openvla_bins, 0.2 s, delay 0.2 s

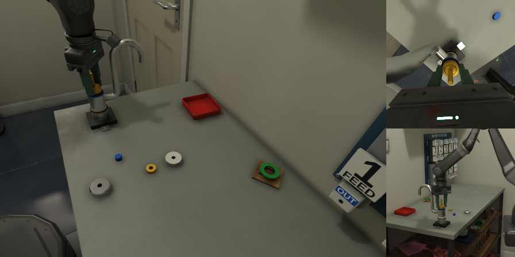R -287 -121 651, -7 75 66, -11 65 -75, 39. Base. Camera 481, 7 -75 -66

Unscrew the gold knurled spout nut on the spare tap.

128 128 128 135 60 68 64 128 128 128
